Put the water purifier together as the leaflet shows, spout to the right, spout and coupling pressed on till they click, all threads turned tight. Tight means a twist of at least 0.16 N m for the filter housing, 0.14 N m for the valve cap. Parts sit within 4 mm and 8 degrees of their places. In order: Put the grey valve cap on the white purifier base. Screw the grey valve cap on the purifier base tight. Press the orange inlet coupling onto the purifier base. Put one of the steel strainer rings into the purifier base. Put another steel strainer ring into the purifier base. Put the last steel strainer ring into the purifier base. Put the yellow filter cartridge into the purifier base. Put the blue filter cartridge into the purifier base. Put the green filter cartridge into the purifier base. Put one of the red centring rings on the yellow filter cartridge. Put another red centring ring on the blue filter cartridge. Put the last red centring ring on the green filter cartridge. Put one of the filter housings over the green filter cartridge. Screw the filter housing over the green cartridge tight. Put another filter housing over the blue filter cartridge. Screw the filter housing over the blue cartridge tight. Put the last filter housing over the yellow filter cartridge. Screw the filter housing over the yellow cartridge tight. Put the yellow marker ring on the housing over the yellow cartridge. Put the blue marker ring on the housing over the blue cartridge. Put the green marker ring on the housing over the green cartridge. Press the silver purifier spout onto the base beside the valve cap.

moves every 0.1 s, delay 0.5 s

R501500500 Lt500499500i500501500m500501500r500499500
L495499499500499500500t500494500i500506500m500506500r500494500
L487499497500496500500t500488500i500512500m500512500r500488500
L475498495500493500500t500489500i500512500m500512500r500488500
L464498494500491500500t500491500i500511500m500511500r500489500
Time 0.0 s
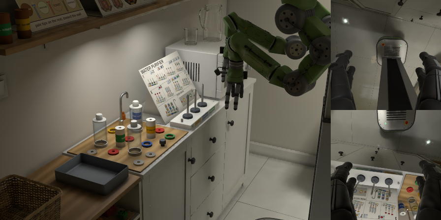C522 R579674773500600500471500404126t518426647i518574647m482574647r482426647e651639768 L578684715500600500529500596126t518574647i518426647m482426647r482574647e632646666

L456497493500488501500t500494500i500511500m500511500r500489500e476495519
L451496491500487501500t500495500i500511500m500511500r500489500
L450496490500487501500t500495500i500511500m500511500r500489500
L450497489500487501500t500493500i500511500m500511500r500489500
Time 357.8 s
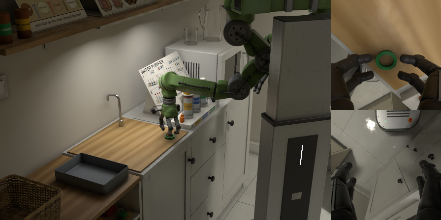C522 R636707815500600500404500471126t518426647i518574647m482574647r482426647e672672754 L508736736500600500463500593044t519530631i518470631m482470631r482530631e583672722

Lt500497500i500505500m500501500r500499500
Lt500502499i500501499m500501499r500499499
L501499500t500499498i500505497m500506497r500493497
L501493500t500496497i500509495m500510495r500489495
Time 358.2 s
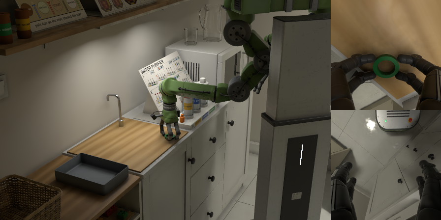C522 R636707815500600500404500471126t518426647i518574647m482574647r482426647e672672754 L508739736500600500463500593033t519525631i518476631m482476631r482525631e583673722

L501486499i500509496m500510496
L501483499
L500485499
L500491500
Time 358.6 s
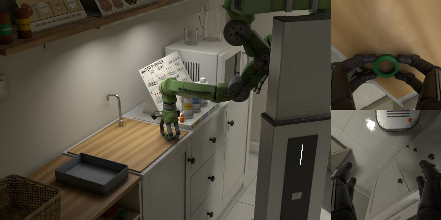C522 R636707815500600500404500471126t518426647i518574647m482574647r482426647e672672754 L508739736500600500463500593031t519525630i518478630m482477630r482525631e584673722

hold
L500499500
hold
hold
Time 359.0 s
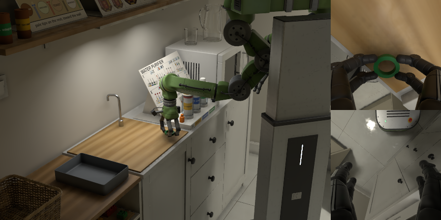C522 R636707815500600500404500471126t518426647i518574647m482574647r482426647e672672754 L508732736500600500463500593031t519525630i518478630m482478630r482525631e584671722

hold
hold
L501500500
hold
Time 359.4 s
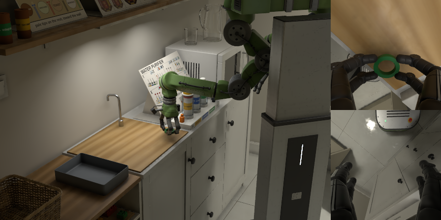C522 R636707815500600500404500471126t518426647i518574647m482574647r482426647e672672754 L508732736500600500463500593031t519525630i518478630m482478630r482525631e584671722

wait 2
L491495500500502500500
L480489501500506500500
L468482504500510500500
L462476508500513500500
L465471516500515500500
L474470524500516500500
L489470534500516501500
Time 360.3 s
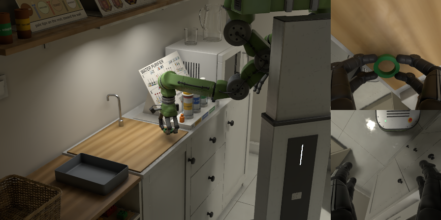C522 R636707815500600500404500471126t518426647i518574647m482574647r482426647e672672754 L504730736500600500467500594031t519525630i518478630m482478630r482525631e579671723

L503471543500515501500
L515474547500513501500e498493511
L522478547501510500500t500495499i500510496m500510496r500487495e501496510
L526483547501506500500t500494498i500512495m500512495r500486494e503497510
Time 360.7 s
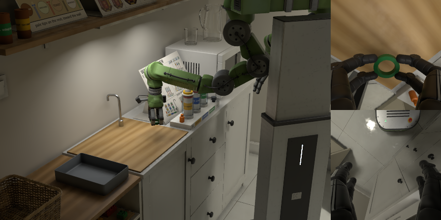C522 R636707815500600500404500471126t518426647i518574647m482574647r482426647e672672753 L489719743501600500488500599031t519525630i518478630m482478630r482525631e564666726

L528486546501503499500t500493497i500513494m500513494r500485493e502499511
L530487546501500499500e501500512
L530488546501498500500e501498514
L530487546501496500500e499496516
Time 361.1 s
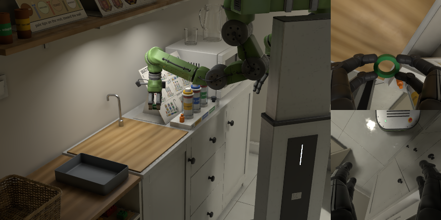C522 R636707815500600500404500471126t518426647i518574647m482574647r482426647e672672754 L493708762499600500508501600031t519525630i518478630m482478630r482525631e562662731

L530486545501494499500
L529484545501493499500
L529482545501492499500
L530482544501490500500
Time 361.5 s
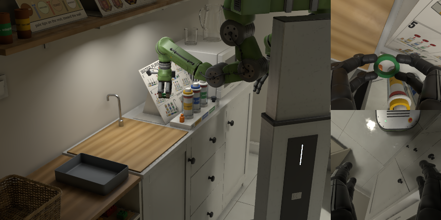C522 R636707815500600500404500471126t518426647i518574647m482574647r482426647e672672753 L505703783499600500509501600031t519524630i518478630m482478630r482525631e563661736

L532482541501488500500
L539485536501487499500
L545489529501486499500e511492515
L549496520501485500500e515497507
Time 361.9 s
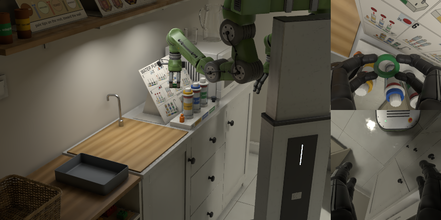C522 R636707815500600500404500471126t518426647i518574647m482574647r482426647e672672753 L517696803500600500499500600030t519524630i518478630m482478630r482525631e562658745

L548501512501486500500e516502502
L538504506500489499500e512504499
L525504502500493499500e508503499
L512503500t499495498i500511495m500511495r500486494
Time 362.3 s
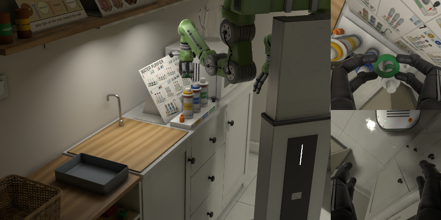C522 R636707815500600500404500471126t518426647i518574647m482574647r482426647e672672753 L533690820500600500480500598030t519524630i518478630m482478630r482525631e564654754

Lt499496498i500509496m500509496r500488495
Lr500489495
hold
L501500499
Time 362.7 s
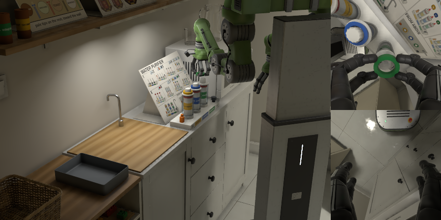C522 R636707815500600500404500471126t518426647i518574647m482574647r482426647e672672753 L549691824499600500464500593030t519524630i518478630m482478630r482525631e570655754

L501506499
L500512499e501505497
L500514499e501505496
L500513499e501506497
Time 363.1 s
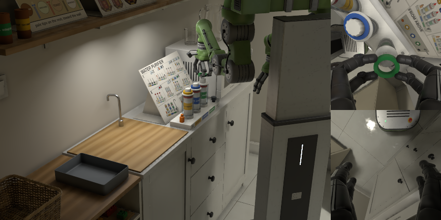C522 R636707815500600500404500471126t518426647i518574647m482574647r482426647e672672753 L550692824500600500464500593031t518525630i518478630m482478630r482525631e570655754

L500513499e501506497
L500512499501499500500t500495498i500510496r500488495e501505497
L500508499t500494498m500510496r500487495e500503498
Lt500495498i500509496m500509496r500489495e500502500
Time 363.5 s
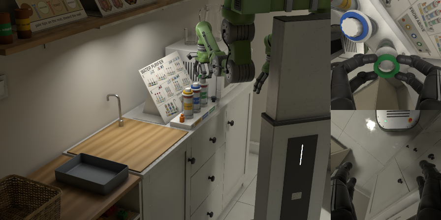C522 R636707815500600500404500471126t518426647i518574647m482574647r482426647e672672753 L550697824500600500464500593031t518525630i518478630m482477630r482525631e570657753

hold
hold
Lt500496499i500507498m500507498r500491497
Lt500499499i500502499m500502499r500497499
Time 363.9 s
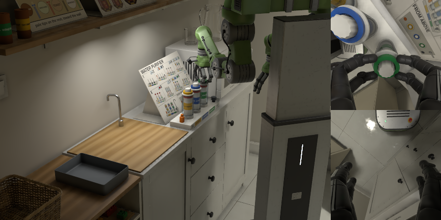C522 R636707815500600500404500471126t518426647i518574647m482574647r482426647e672672753 L550701824500600500463500593031t518525630i518478630m482477630r482524631e570659752

Lt500501500i500499500m500499500r500501500
Lt500502500
Lt500503500i500498500m500498500r500502500
Lt500503500i500497500m500497500r500503500
Lt500505500i500493500m500493500r500506500
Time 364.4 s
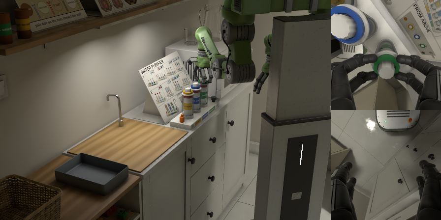C522 R636707815500600500404500471126t518426647i518574647m482574647r482426647e672672753 L550701824500600500463500593031t518525630i518478631m482477631r482524631e570659752

Lr500505500
Lr500503500
hold
L500498499t500500501
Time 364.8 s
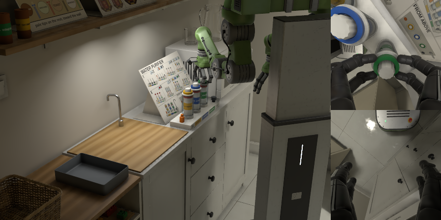C522 R636707815500600500404500471126t518426647i518574647m482574647r482426647e672672753 L550701824500600500463500593035t518527630i518476631m482475631r482526631e570659752

L500489499
L498480499500498500500t500498500m500501500r500499500
L491475501500492500500i500504499m500504499r500496499
L483474504500484500500t500499500i500501500m500501500r500499500
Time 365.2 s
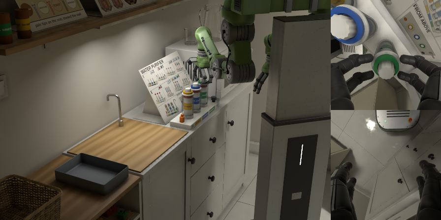C522 R636707815500600500404500471126t518426647i518574647m482574647r482426647e672672753 L550701824500600500463500593046t518532630i518470631m482469631r482531631e570659752

L476482503499476500500
L473492500499471500500r500501500
L473499494500469500500i500499500
L475502487501468500500e492504495
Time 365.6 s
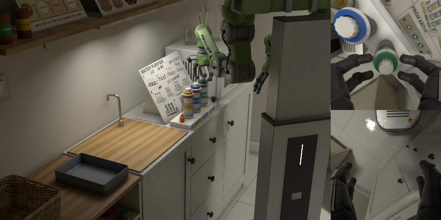C522 R636707815500600500404500471126t518426647i518574647m482574647r482426647e672672753 L549696824500600501461500592045t518531631i518470631m482469631r482531631e569655754

L476505477500465500500
L477505469500462500500
L477506462500461501500
L476507458499461501500
